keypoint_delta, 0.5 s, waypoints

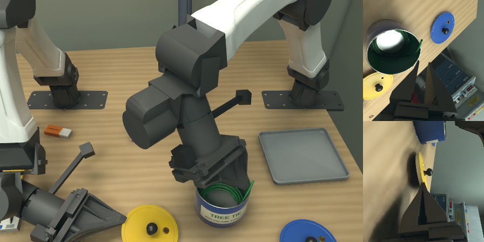R -109 556 304, 90 28 -32, 27 -96 -9, 0. L 97 478 329, 34 84 -41, 62 -53 -58, 18. Camera 1442, 0 71 70, 100 0 0

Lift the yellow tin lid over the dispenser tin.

R510456492498506504496515503 L500500500503498497497502503
